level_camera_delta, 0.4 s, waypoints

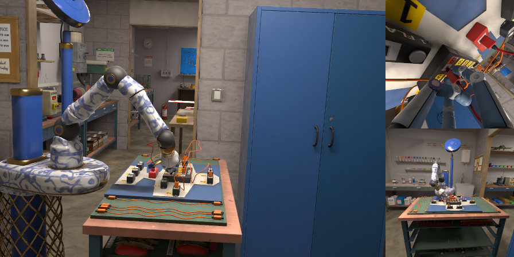R -80 468 1701, 8 72 69, -7 -69 72, 22, tips 0 28 102, 15 5 149, -13 3 148. Base. Camera 555, 1 15 99, 100 -4 0

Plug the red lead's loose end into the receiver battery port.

R496484503500500500486t500500500i486496494m512499495 B500500500
